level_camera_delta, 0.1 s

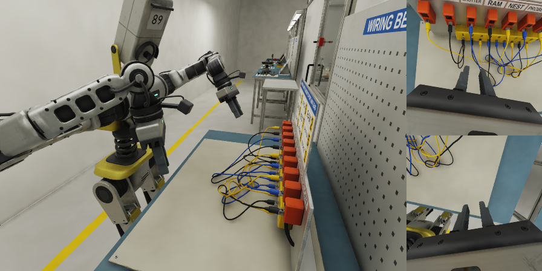R -92 268 464, 19 98 2, 13 -1 -99, 24. L 148 273 901, 47 85 -25, -47 0 -88, 24. Base. Camera 530, 0 38 92, 100 0 0

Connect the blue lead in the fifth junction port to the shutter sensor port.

R500500500 L481493506499503499500 B500500500
